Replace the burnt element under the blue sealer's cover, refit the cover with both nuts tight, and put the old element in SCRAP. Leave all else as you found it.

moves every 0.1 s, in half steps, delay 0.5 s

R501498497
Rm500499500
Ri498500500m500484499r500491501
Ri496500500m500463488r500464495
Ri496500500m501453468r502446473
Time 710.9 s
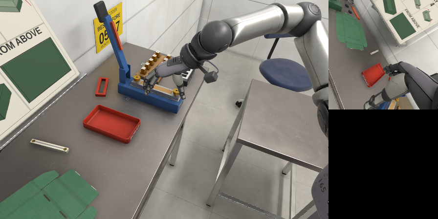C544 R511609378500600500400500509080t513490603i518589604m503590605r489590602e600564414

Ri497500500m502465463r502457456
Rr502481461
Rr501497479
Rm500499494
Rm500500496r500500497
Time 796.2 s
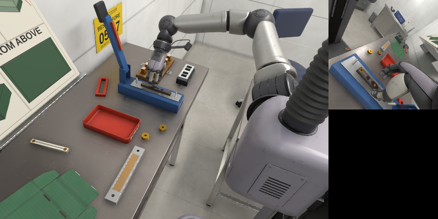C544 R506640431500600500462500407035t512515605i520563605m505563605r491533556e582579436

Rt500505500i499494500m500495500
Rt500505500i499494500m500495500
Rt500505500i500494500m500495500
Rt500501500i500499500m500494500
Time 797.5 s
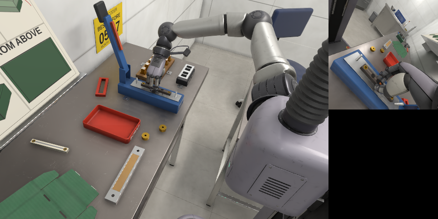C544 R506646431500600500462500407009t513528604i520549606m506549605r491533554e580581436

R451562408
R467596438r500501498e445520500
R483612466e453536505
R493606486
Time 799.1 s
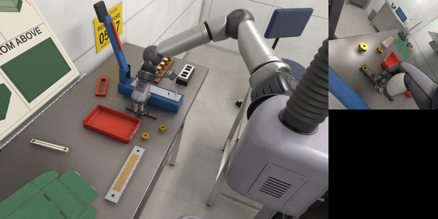C544 R495659410500600500462500407009t512527604i520548606m505549605r491536547e566580434

Rt500496500i500504500m500504500
Rt500490500i500513500m500511500r500499504
Rt501492500m500510500r500498505
Rr500498506
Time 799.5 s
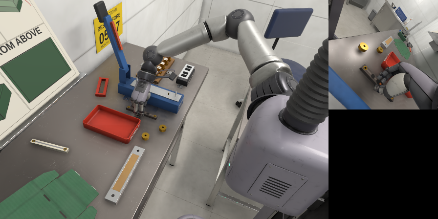C544 R495659410500600500462500407011t512526605i520549606m505550605r491536547e566580434

Rm500503500r500499504
Ri500500499r500500503
Rr500500502
hold
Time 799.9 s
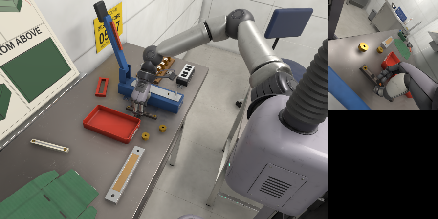C544 R495659410500600500462500407022t512521605i520555606m505556605r491536548e566580434

hold
R499494498
R499476498
R498454496
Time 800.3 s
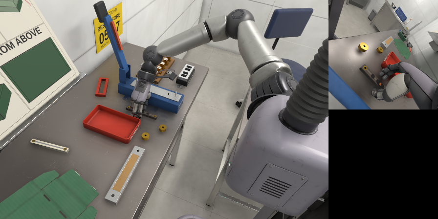C544 R495659410500600500462500407035t513515605i520563605m505563605r491534554e566580434

R486430489501498502500
R469416477500498504500
R440432460499494512500
R417456445497490521500
R398484432495486527500
R388498426496484529500
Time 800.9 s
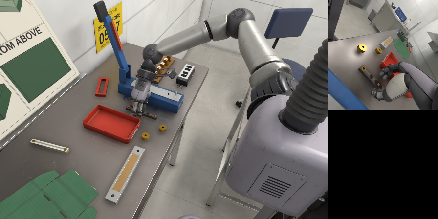C544 R495656410500600500462500407035t513515605i520563605m505563605r491534555e567579434

R384504423496486529500
R384504421496486529500
R384506421494486529500
R384506421494486529500
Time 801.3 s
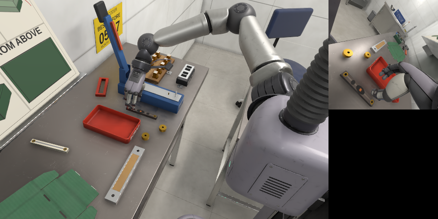C544 R485645405493600499465497406035t513515605i520563605m505563605r491534555e561575432

R384512421495488527500
R384516421496490524500
R385524420
R388532421
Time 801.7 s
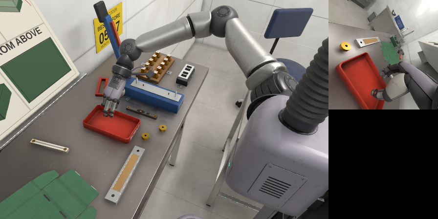C544 R469646394480598496473491404035t513515605i520563605m505563605r491534555e550578428

R397534426500498504500
R409534431
R428528444
R448520457
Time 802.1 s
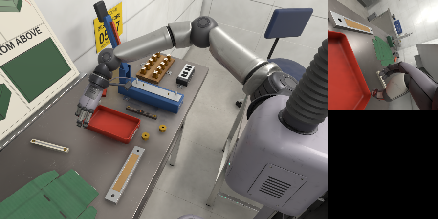C544 R448648381466594491483485403035t513515605i520563605m505563605r491534555e532587417

R470512475
R485504487
hold
hold
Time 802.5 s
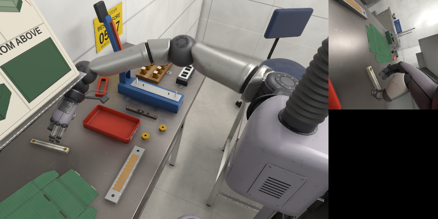C544 R432653370464593490484484403035t513515605i520563605m505563605r491534555e518596401

hold
hold
R503506501t500505500i500496500m500495500
R504512505
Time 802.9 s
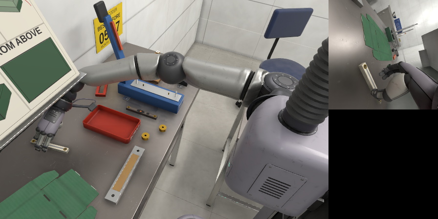C544 R427655366464593490484484403035t513515605i520563605m505563605r491534555e515599394

R506518508t500505500m500495500
R506518508t500504500i500496500m500495500
R507514505t500504500m500495500
Rt500504500i500496500m500495500
Rt500504500i500496500m500495500
